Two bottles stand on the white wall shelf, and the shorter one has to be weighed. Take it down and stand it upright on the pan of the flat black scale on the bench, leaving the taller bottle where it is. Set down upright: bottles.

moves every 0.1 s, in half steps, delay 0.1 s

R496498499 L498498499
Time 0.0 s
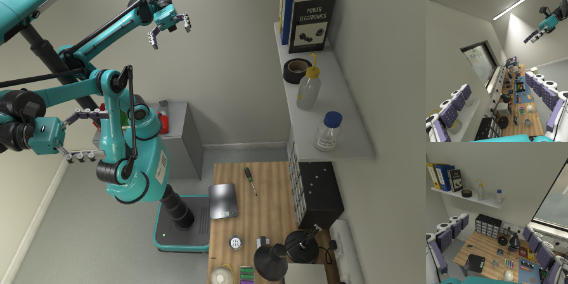C553 R415607342593531517516507401116e380628423 L450602437520507402405524482116e347613443

L507500494500498502500
L525504484503494503500
R498498499 L548510470506488507500
L574518456509484510500
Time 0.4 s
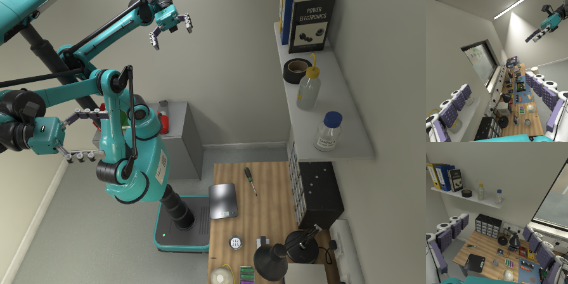C553 R415607342593531517516507401116e381628423 L455604434523509403405522479116e347613445

L593522443511478514500
L606526436512476516500
L615530431514472517500
L617532431514472517500
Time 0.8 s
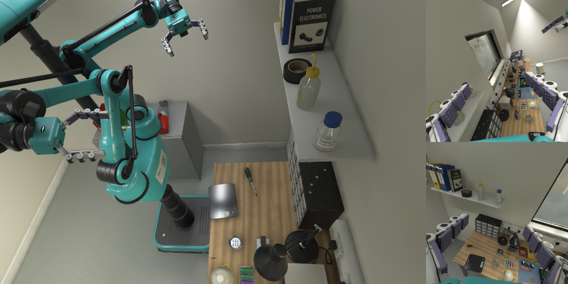C553 R415607342593531517516507401116e380628423 L469608425532517407406516470116e349612451

L619532430514470517500
L619532430514470517500
L619532429514470517500
L619532429514470517500
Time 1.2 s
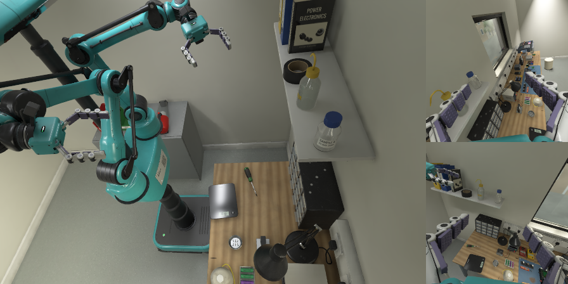C553 R415607342593531517516507401116e381628423 L491614413544529415411509456116e356610457

L619532429514470517500
L619534429514470517500
L617536429514472517500
L617536431514472517500
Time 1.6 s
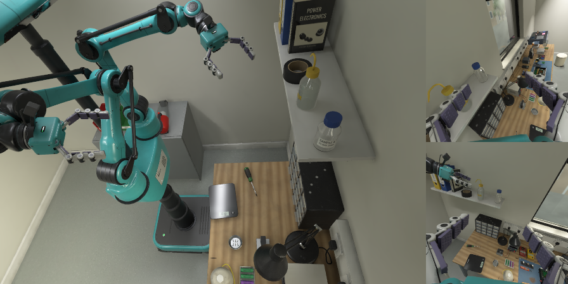C553 R415607342593531517515507401116e381628423 L508619403552539424417504445116e369609459

L617538431514472517500
L617538431512470516500
L617540429512470516500
L615542429514472515500
